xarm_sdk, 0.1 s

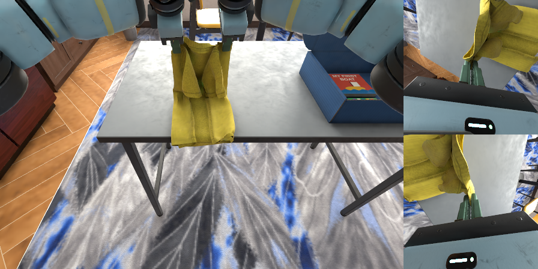R 737 -64 191, 44 0 -90, 90 7 44, 5. L 730 65 189, 44 0 -90, -90 -7 -44, 5. Base. Head 0 49. Camera 224 0 422, 66 0 -75, 0 -100 0
right.set_servo_cartesian([737.4, -64.4, 191.2, 154.1, 2.0, 93.8])
right.set_gripper_position(35)
left.set_servo_cartesian([730.0, 64.8, 189.3, -154.0, -1.9, -86.4])
left.set_gripper_position(36)
base.move(0.0, 0.0, 0.0)
head.move(-0.1, 48.8)

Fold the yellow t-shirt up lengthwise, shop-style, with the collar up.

right.set_servo_cartesian([732.4, -64.4, 186.2, 153.8, 2.0, 93.8])
right.set_gripper_position(20)
left.set_servo_cartesian([724.9, 64.8, 183.2, -153.8, -1.9, -86.4])
left.set_gripper_position(20)
base.move(-0.1, 0.0, 0.0)
